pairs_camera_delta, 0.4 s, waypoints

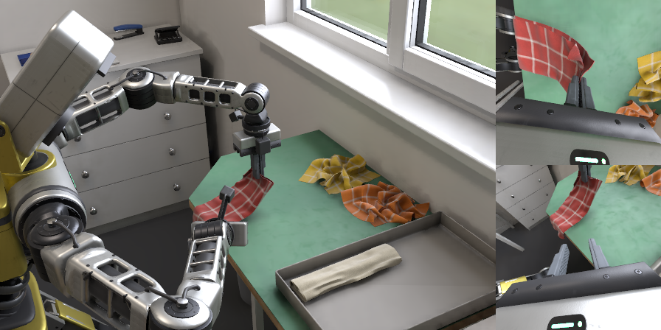R -48 142 1290, 10 3 100, 100 0 -10, 38. L 27 20 1501, 5 86 51, 90 -26 35, 3. Base. Camera 875, -5 -86 -50

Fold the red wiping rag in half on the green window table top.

R: position x=+0 y=+0 z=+0 | L: position x=+8 y=+6 z=+7 rotation rx=+0.0 ry=+0.0 rz=-0.1 grip=-3 | base forward=+0 left=+0 turn_left=+0.0
